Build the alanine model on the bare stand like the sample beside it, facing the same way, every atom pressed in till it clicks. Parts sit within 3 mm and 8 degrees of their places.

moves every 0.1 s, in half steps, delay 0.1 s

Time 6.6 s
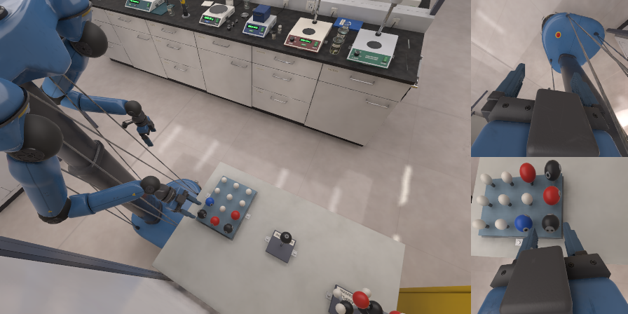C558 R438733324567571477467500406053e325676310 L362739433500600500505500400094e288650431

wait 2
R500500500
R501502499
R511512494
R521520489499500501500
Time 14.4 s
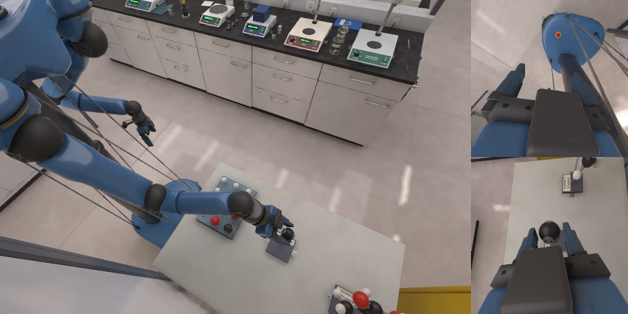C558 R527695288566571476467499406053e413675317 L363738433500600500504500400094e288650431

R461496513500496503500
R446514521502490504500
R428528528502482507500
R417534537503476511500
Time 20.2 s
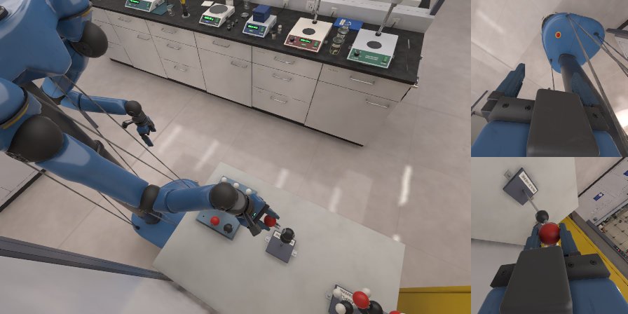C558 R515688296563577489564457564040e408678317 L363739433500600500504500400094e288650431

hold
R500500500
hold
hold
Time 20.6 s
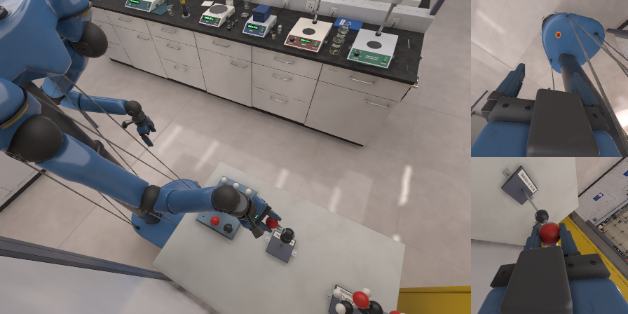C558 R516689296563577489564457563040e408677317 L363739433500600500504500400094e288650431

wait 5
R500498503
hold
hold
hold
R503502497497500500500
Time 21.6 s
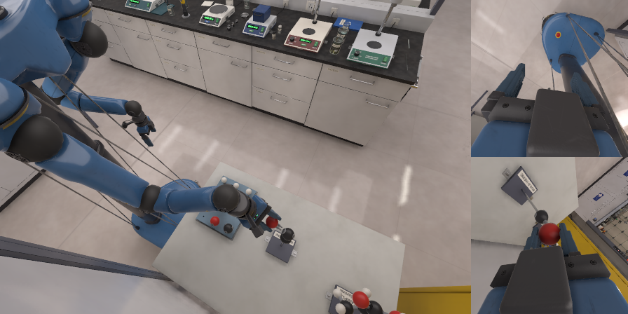C558 R516688296563577489564457563040e408677317 L363739433500600500504500400094e288650431

R507504495
R510504495499500501500
R510504493
R508504494
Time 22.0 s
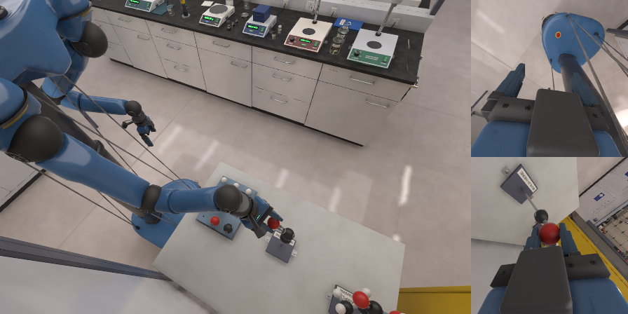C558 R518689295562578488564458564040e410677317 L362739434500600500505500400094e288650431

R508506494
hold
hold
R508506494
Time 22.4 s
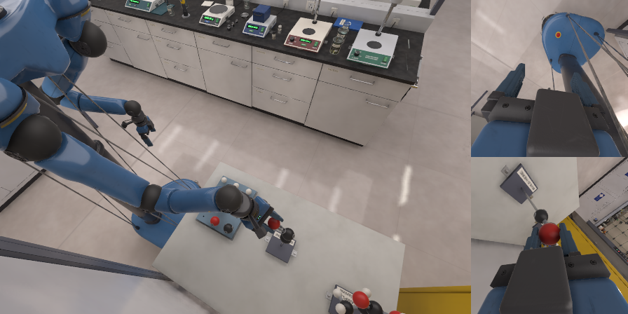C558 R518689295562578488564458564040e410676317 L362739434501600500505500400094e288650431

hold
R507506495
R499500499
R490494505500500500500
R489494506
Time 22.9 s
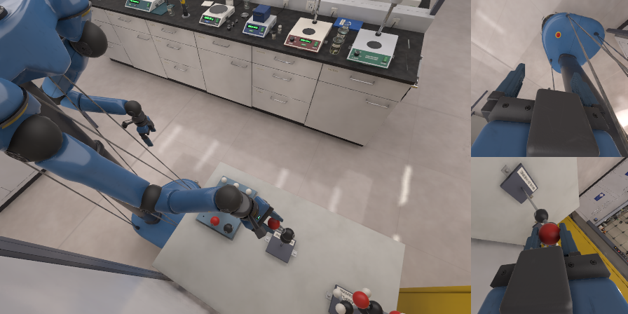C558 R517689295562578488564458564040e409677317 L363739433500600500504500400094e288650431

R492496503
R494496500
hold
hold
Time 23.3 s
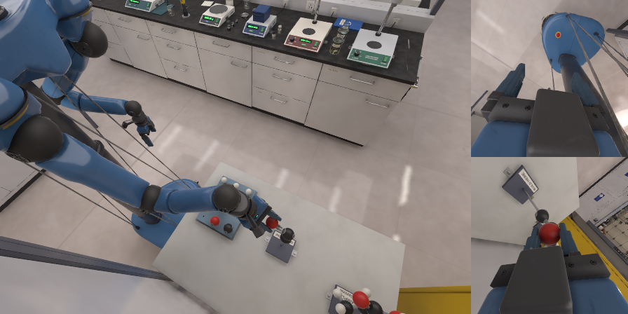C558 R516688295562578488564458564040e409677317 L362739434500600500504500400094e288650431

hold
hold
hold
hold
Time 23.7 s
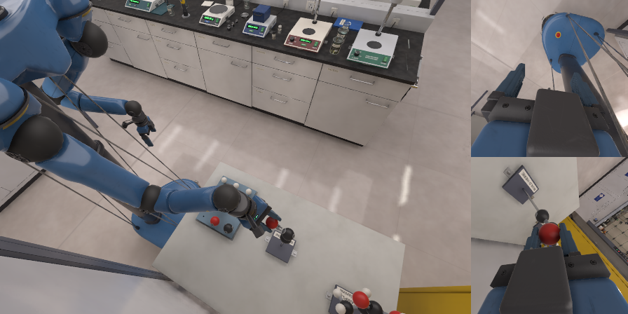C558 R516689295562578488564458564040e409677317 L363739433500600500505500400094e288650431

hold
hold
hold
hold
R506502497499500499500
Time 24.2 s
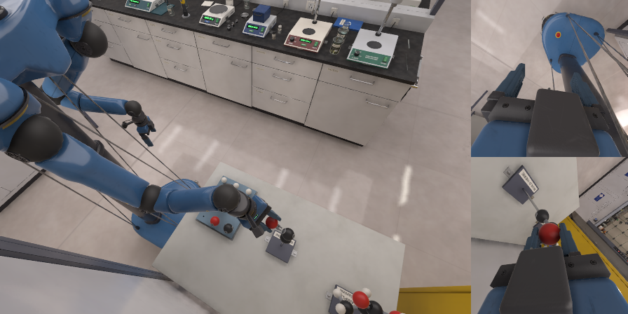C558 R516688295562578488564458564040e409677317 L363739433500600500504500400094e288650431

R508504494
R508504494
R508504494
R508506497
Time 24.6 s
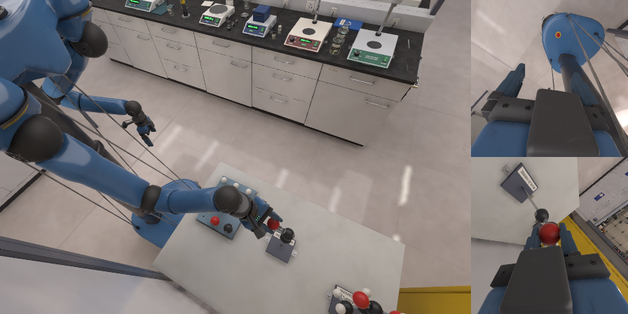C558 R518689294562577488564458564040e410677317 L363739433500600500504500400094e288650431

R508504497
R504502498
hold
hold
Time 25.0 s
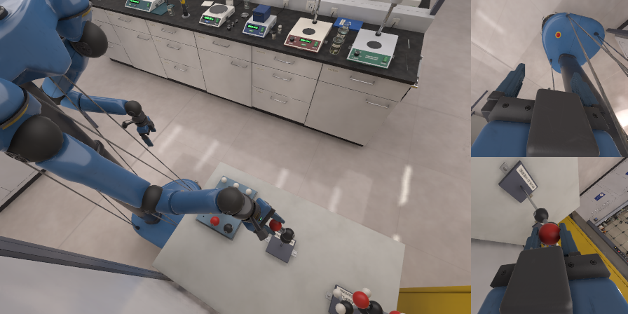C558 R519690294562577488564458564040e410676316 L363739433500600500504500400094e288650431

R507504495
R514510491
R518512489
R524516486
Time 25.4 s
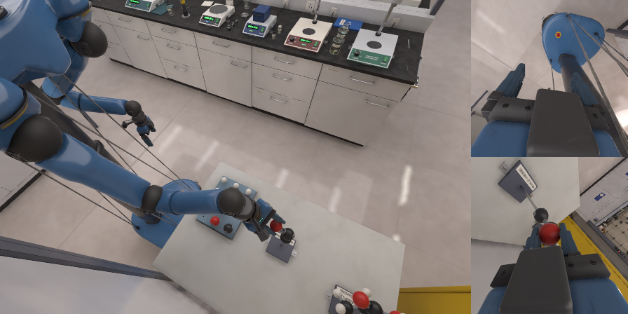C558 R519691293562577488564458564040e412675316 L362739434501600500505500400094e288650431

R528518485
R530520482
R530522482
hold
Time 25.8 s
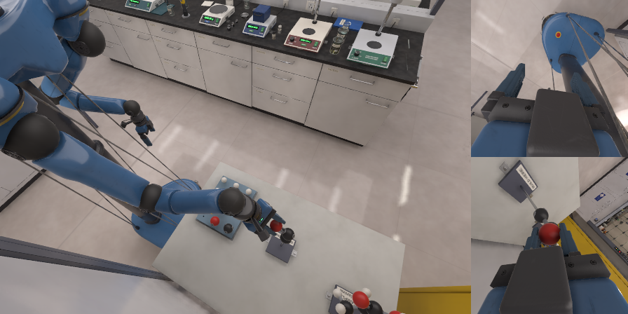C558 R519691293562578488564458564040e412675316 L361739434501600500505500400094e288650431

hold
R521514489
R511508494
R506504497
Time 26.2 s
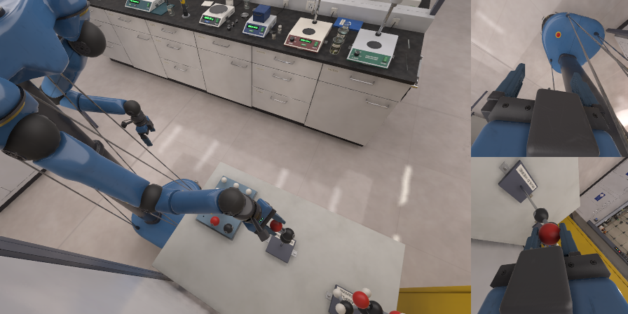C558 R519691293562578488564458564040e412676316 L362739434501600500504500400094e288650431

R501502499499500499513
R501500499
hold
hold
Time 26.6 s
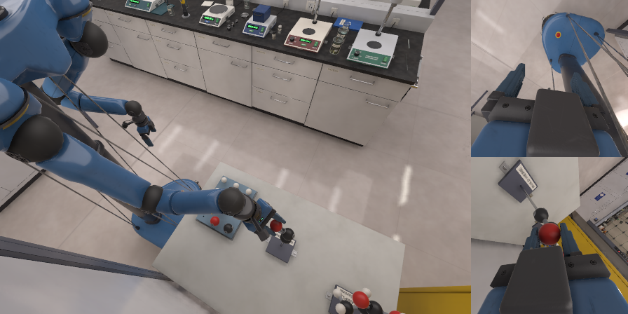C558 R520691293562577488564458564053e411676316 L363739433500600500504500400094e288650431

hold
R496494502
R492488503
R485482505
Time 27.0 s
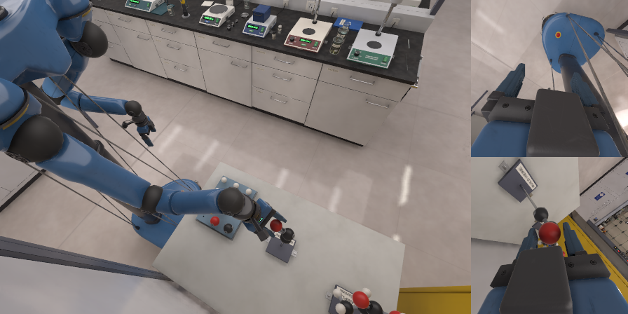C558 R518689294563577488564458564053e410676316 L363738433500600500504500400094e288650431

R476476505501500501500
R461470507507500501500
R444474511517500505500
R431506513533500514500
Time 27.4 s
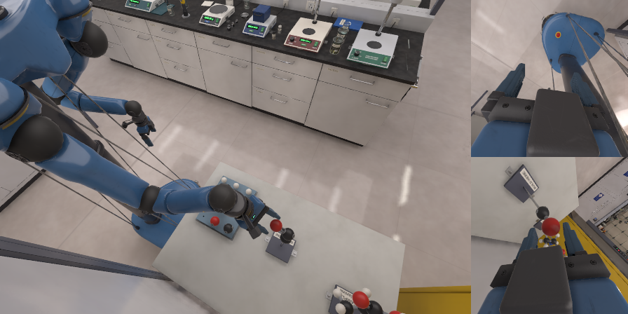C558 R508684296560580495565454560053e407678316 L363739434500600500505500400094e288650431

R423544513549500524500
R427578509555500535500
R434604501553498546500
R440616494545498555500
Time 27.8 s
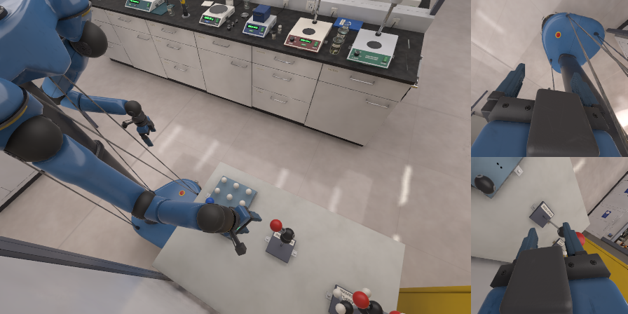C558 R495699297540588524576453544053e403679311 L362738433500600500505500400094e288650431

R446618491536496561500
R447604495531496561500
R449588499525496558500
R449568505523496551500
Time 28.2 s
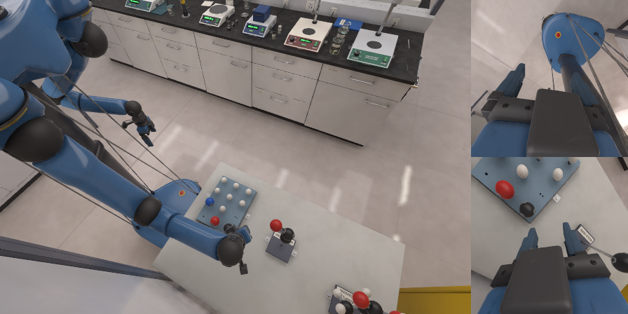C558 R483722296499588547591481538053e412673304 L363738433500600500505500400094e288650431

R450550513523500546500
R461536518518502533500
R474528519511502518500
R486518515506502508500
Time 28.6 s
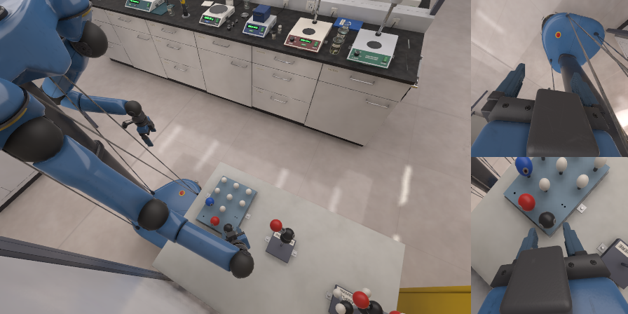C558 R475731300478578559593499536053e418668300 L363738433500600500504500400094e288650431

R495510509
R499504504
hold
hold
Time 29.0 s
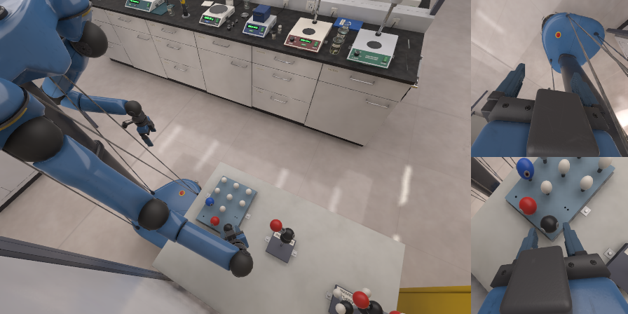C558 R474733301477577560594500535053e418668300 L363739433500600500504500400094e288650431

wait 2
R496512510
R494526519
R490530523
R491528522500502500500
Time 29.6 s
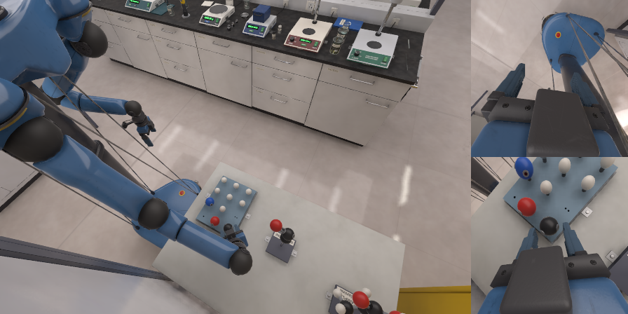C558 R473736303477577560593500536053e417669302 L363739433500600500505500400094e288650431

R494522516
R496512510500500500460
R497506506500500500460
R499502501500500500460
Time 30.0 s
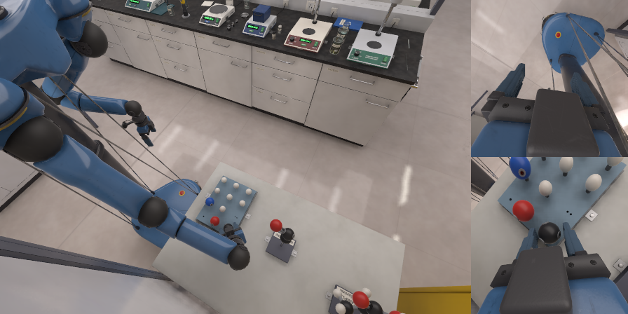C558 R472740307477577560594500535053e416670303 L363739433500600500504500400094e288650431

R500500500500500500460
R500500500500500500490
R500500500500500500490
R500498500500500500490
R500490500
